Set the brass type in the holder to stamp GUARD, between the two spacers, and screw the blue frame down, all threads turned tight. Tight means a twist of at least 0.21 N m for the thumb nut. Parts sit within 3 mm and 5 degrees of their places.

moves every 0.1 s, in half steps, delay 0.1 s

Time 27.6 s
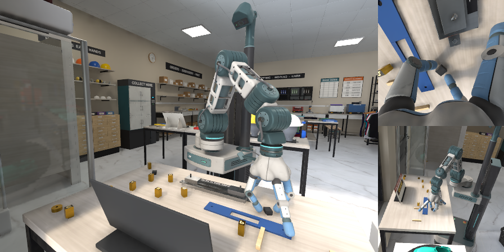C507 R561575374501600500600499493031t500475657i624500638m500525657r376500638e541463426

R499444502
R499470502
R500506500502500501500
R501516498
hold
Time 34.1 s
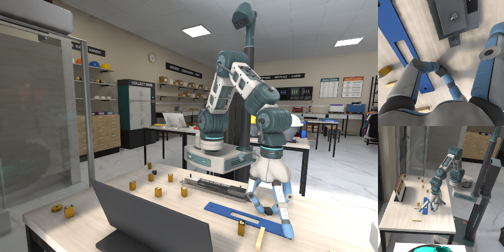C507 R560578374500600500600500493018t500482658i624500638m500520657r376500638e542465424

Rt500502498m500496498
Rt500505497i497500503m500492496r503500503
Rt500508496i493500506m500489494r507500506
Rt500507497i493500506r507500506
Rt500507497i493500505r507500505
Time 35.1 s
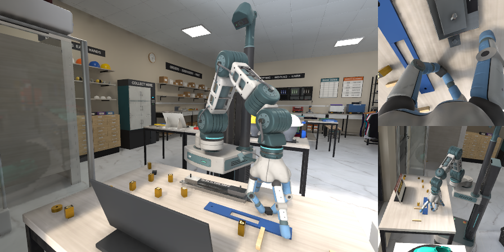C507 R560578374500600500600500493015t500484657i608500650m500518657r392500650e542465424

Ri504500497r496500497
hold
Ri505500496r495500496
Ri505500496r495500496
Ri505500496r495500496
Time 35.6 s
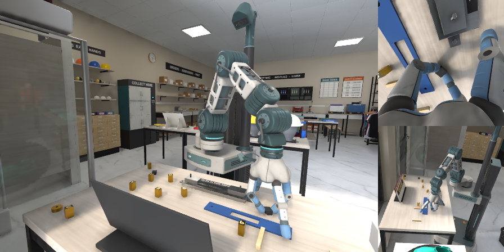C507 R560578374500600500600500493015t500484657i615500645m500518657r385500645e542465424

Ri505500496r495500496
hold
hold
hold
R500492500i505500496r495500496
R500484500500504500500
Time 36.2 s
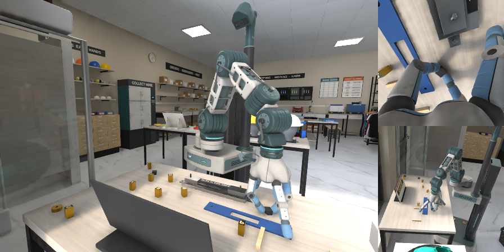C507 R560578374500600501600500493015t500484657i619500642m500518657r381500642e542465424

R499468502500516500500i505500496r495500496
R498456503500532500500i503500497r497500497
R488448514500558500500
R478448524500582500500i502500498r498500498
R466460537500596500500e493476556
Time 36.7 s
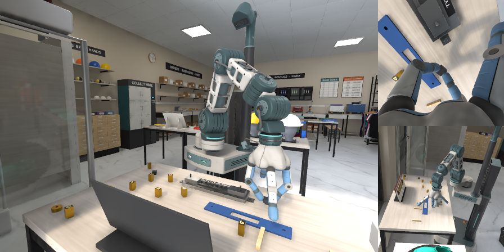C507 R559568375500600500592500462008t500487655i625500637m500514655r375500637e540461430

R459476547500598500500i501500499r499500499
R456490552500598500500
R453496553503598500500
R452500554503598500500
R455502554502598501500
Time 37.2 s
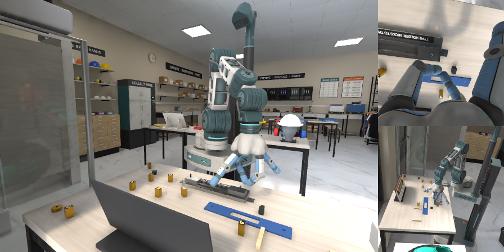C507 R548563388500600500528500404000t500490654i626500636m500508652r374500636e537456444

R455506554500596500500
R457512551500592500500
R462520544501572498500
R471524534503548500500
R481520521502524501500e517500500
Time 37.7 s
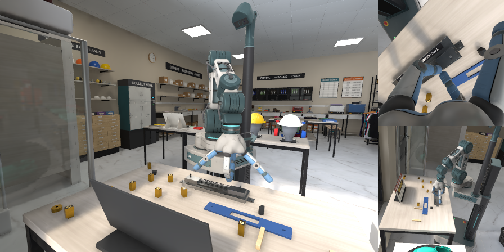C507 R537567401501600500453500412000t500490654i626500636m500508652r374500636e536455456

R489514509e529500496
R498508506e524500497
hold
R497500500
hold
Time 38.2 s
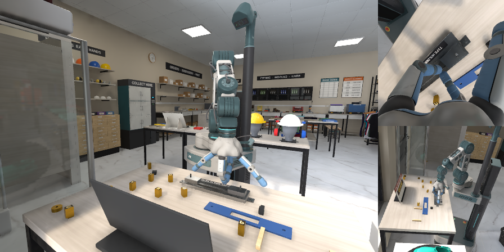C507 R535569403500600500447500415000t500490654i626500636m500508652r374500636e540455456

hold
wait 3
R501488498t500483504i498500502m500519506r502500502
R509474491
R526466470500498500500i498500502r502500502
R545468443
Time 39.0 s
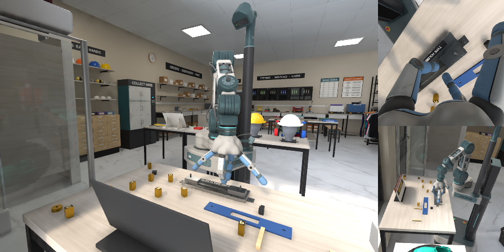C507 R536567402500600500448500415024t500477657i625500637m500521656r375500637e540455457

R566480417500498500500
R578496403m500501500
R574514408498498499500
R560528425498496499500
R539530452
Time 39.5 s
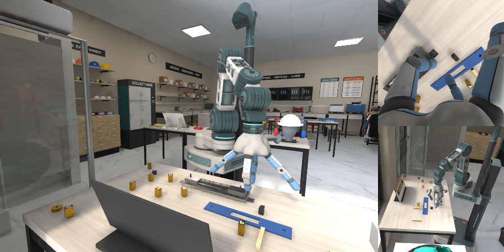C507 R552564382500600501449500414035t500473658i624500638m500527658r376500638e546457441

R520526475
R507516490
hold
hold
hold
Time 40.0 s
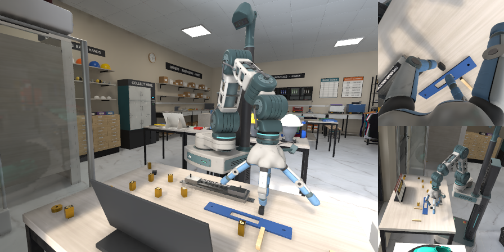C507 R558569375500600500450500413035t500473658i624500638m500527658r376500638e549461432

hold
hold
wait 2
R500486500
R498478499500502500500
R496486499500504500500
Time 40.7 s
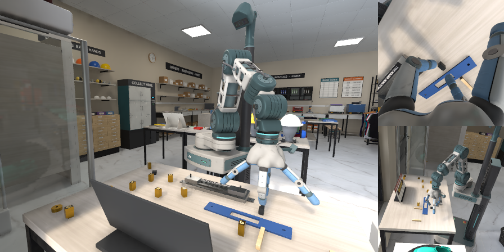C507 R558568375500600500450500413035t500473658i624500638m500527658r376500638e549460433

R492502497500506500500
R492516497
R495524497500502500500
R498518499
hold
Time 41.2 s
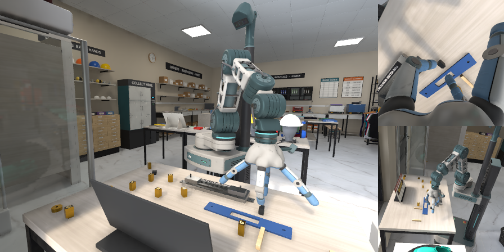C507 R556570374500600500447500415035t500473658i624500638m500527658r376500638e548461432

hold
hold
hold
R500508500
R500516500
R500524500
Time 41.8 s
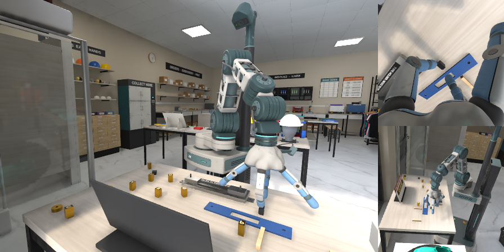C507 R556570374500600500447500415035t500473658i624500638m500527658r376500638e548461431

R500528500
R499526502
R499520502
R500512500
R500504500
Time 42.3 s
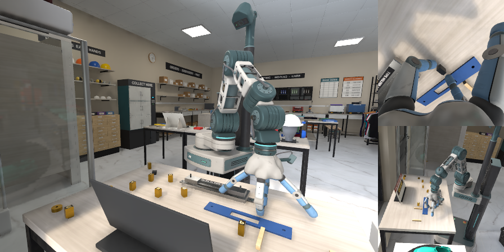C507 R556577374500600500447500415035t500473658i624500638m500527658r376500638e549463428

hold
hold
hold
Rt500506500m500495500
hold
Rt500506500m500495500
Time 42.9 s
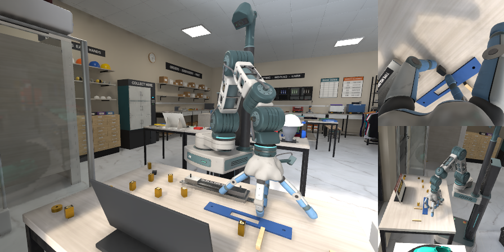C507 R556577374500600500447500415033t500474658i624500638m500526658r376500638e549463427

Rt500506500m500494500
Rm500495500
Rt500503499i499500501m500497499r501500501
Rt500504497i496500503m500494496r504500503
Ri494500505r506500505
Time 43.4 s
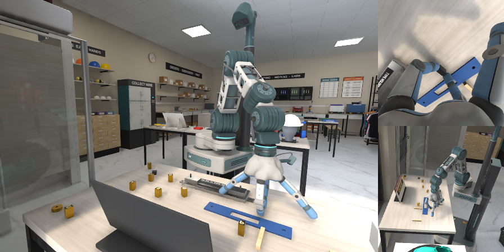C507 R556577374500600500447500415019t500482658i624500638m500520658r376500638e549463427

Rt500505498i494500505m500492497r506500505
Ri495500504m500493498r505500504
Ri495500504r505500504
Ri495500504r505500504
Ri495500504r505500504
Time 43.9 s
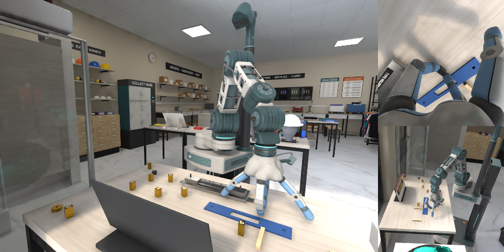C507 R556577374500600500447500415018t500483657i616500644m500520658r384500644e549463427

Ri503500498r497500498
Ri503500498r497500498
hold
Ri502500498r498500498
hold
Ri502500498r498500498
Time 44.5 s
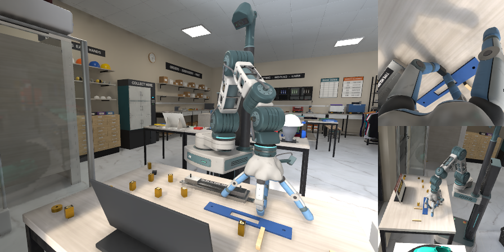C507 R556577374500600500447500415018t500483657i617500644m500520658r383500644e549463427

Ri503500497r497500497
hold
hold
hold
R500494500i503500497r497500497
R500488500500504500500
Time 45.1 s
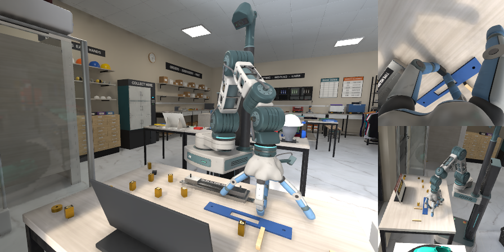C507 R556577374500600500447500415018t500483657i620500641m500520658r380500641e549463427

R500478500500516500500
R499468502500530500500i501500499r499500499
R497456505500554500500
R491450509501576498500i501500499r499500499
R486454517501588498500
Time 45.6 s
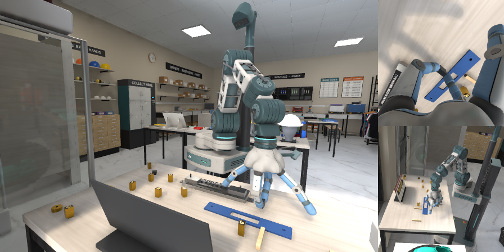C507 R556571375500600500430500429018t500483657i621500640m500520658r379500640e549461432

R478464524500592500500
R473476532502592501500
R468488539502590501500
R465500539500590500500e506492533
R465506539500586500500e507494529
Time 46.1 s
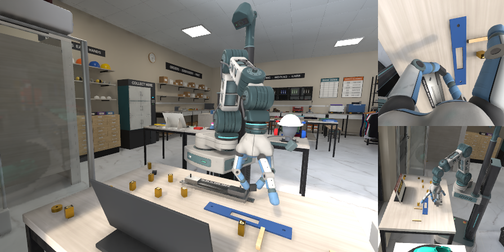C507 R550562381500600500400500503018t500483657i621500640m500520658r379500640e549458442

R470508535501566498500
R475512529500544500500
R483512517500522500500
R492508511
R497502505502500501500
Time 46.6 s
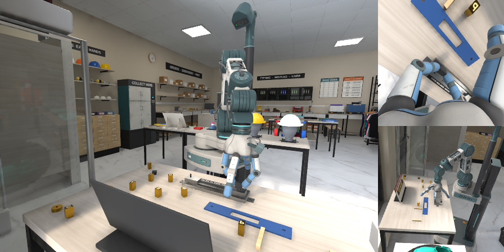C507 R543565389500600500415500553018t500483657i621500640m500520658r379500640e549456447

hold
R500500500
hold
hold
R502504504
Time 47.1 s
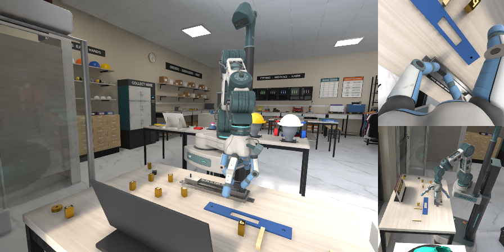C507 R543565390500600500415500553018t500483657i621500640m500520658r379500640e549456447

R504510505
R506512509
R506512512
R508508513
R510502514
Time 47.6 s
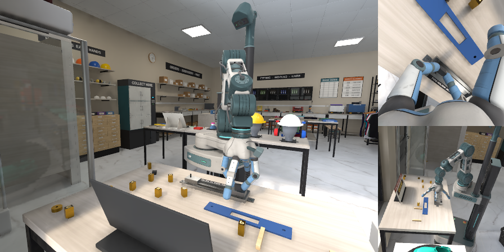C507 R544568392500600500415500553018t500483657i621500640m500520658r379500640e549457447

R510500517
R510500517
R508500516
R510500517
R510502517
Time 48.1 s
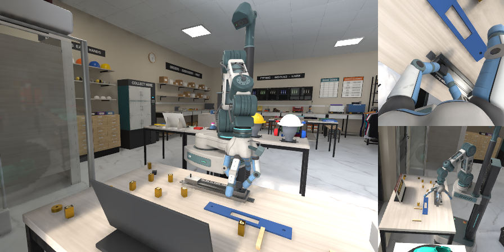C507 R546568396500600500415500553018t500483657i621500640m500520658r379500640e551456450

R508504516
R504502508
hold
hold
R502490497
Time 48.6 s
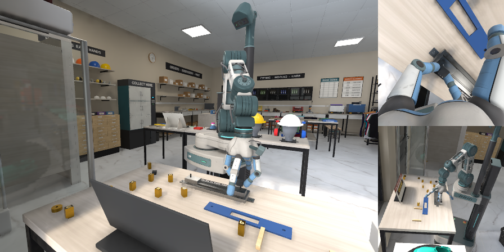C507 R548568398500600500415500553018t500483657i621500640m500520658r379500640e552456453

R507478490
R523474467498494499500
R540476443498486499500
R556486420500476500500
R566496407500468500500
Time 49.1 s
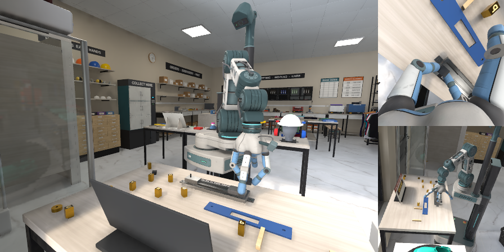C507 R554563390500600500412500547018t500483657i621500640m500520658r379500640e553456450

R570506400500464500500
R568516403500462500500
R557534423498462499500
R539550444498464499500
R523546467497470498500
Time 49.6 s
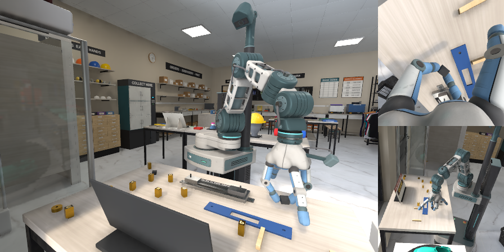C507 R570568367500600501401499516018t500483657i621500640m500520658r379500640e558464429

R509532484498480499500
R502516494498490499500
hold
hold
hold
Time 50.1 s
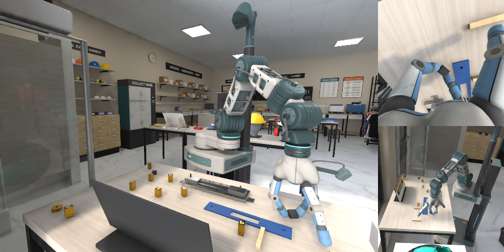C507 R573574364500600501400500503018t500483657i621500640m500520658r379500640e560469422

R500506500
R500514500
R500518500
R499516502
R499510502
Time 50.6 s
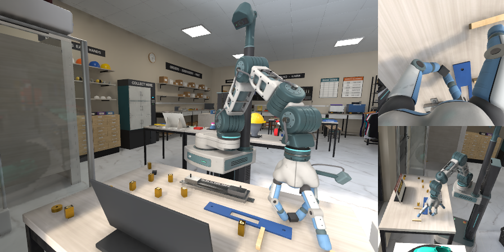C507 R573578364500600501400500503018t500483657i621500640m500520658r379500640e560470421

hold
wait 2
R500500500t500502499i501500499m500496499r499500499
Rt500499500i499500500m500501500r501500500
Rt500498500i501500500m500502500r499500500
Rt500496500i501500499m500504500r499500499
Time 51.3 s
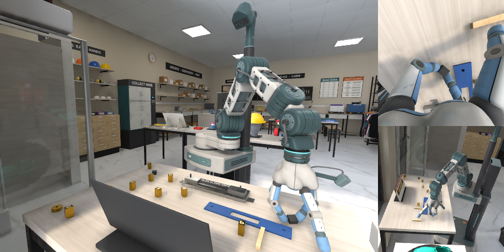C507 R572578364500600500400500503019t500482658i620500641m500520658r380500641e560470420

Rt500490500i502500499m500509500r498500499
Ri502500499m500506499r498500499
Rt500495500i501500500r499500500
Ri501500499r499500499
Ri501500499r499500499
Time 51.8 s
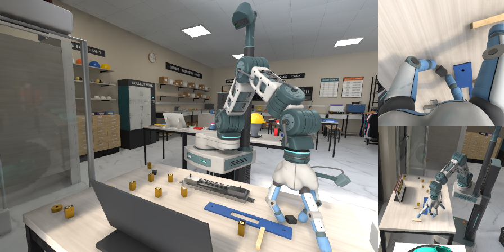C507 R572578364500600500400500503037t500472658i622500639m500528657r378500639e560470420

hold
Ri501500499r499500499
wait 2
R500492500
R499482502
R499472502
R499468502
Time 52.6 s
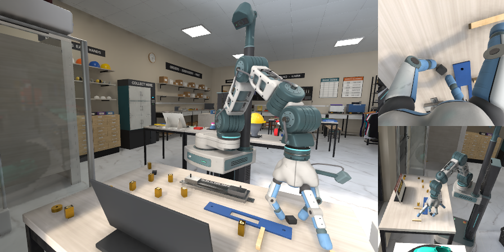C507 R572576364500600500400500503037t500472658i624500638m500528657r376500638e560470421

R500470500
R500478500
R500488500
hold
hold
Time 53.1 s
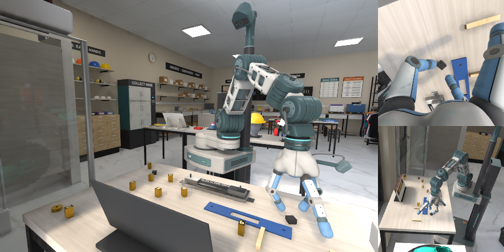C507 R572570364500600500400500503037t500472658i624500638m500528657r376500638e559467424

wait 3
R500498500t500502499m500498499
R500494500t500505498i499500501m500493498r501500501
R500488500t500501500i501500500m500499500r499500500
R500482500499498502500t500503499i499500501m500496498r501500501
R500480500499486502500t500498501i501500500m500503501r499500500
R500480500500468500500t500501500i499500501m500498500r501500501
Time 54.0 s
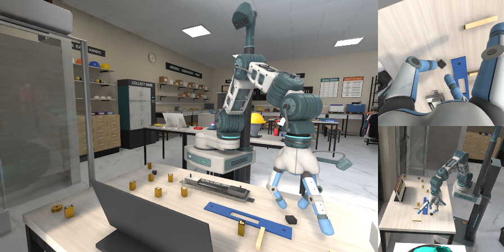C507 R572568364500600500400500503030t500475657i624500638m500524656r376500638e559467425

R500480500500444500500t500504498i494500505m500493498r506500505
R497482500500424500500t500507497m500489496
R499488502500412500500t500497501i502500498m500503501r498500498e495496504
R500496500500408500500t500495503m500507503
R503508500500406500500
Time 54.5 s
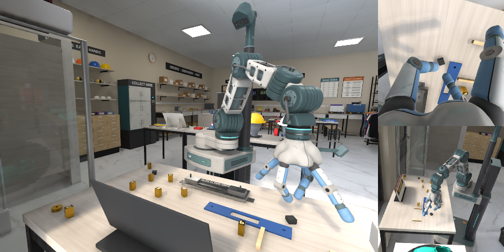C507 R572563364500600500413500451020t500479655i620500642m500518654r380500642e557465426

R498518499500408500500t500499501
R497520500500410500500
R500520500500414500500
R500518500499432502500
R500518500499454502500
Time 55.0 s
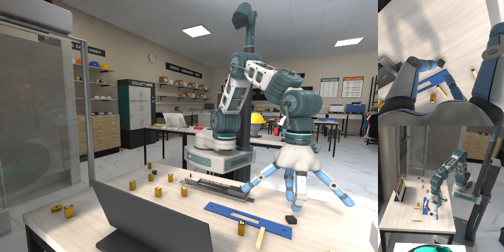C507 R573567364500600500477500403032t500474658i624500638m500525657r376500638e555466424

R499514502500476500500
R500508500
hold
R500500500
hold
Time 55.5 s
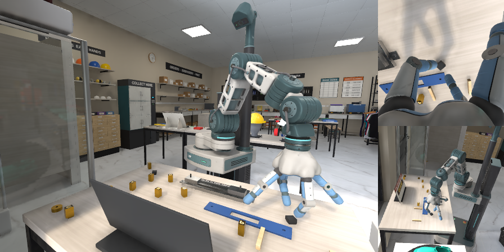C507 R572570363500600500499500400032t500474658i624500638m500525657r376500638e555467422

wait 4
R500506500
R499514502
R497526500
R497532500500502500500
R499528502
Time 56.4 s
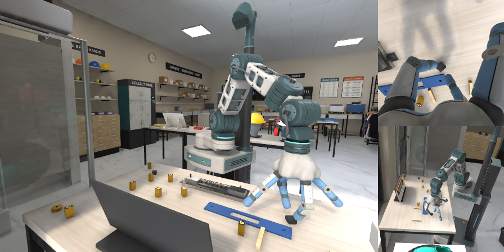C507 R572573364500600500499500400032t500474658i624500638m500525657r376500638e555467421

R499520502
hold
hold
hold
R500500500
hold
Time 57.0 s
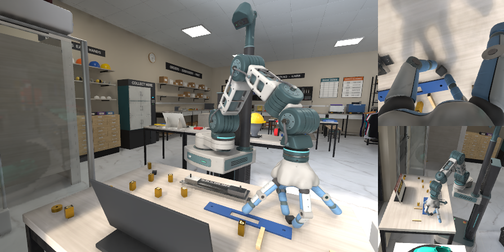C507 R572578364500600500498500400032t500474658i624500638m500525657r376500638e555469419

Rt500506500m500496500
hold
Rt500506500m500495500
Rt500505500m500495500
Rm500495500
Rt500502499m500499499
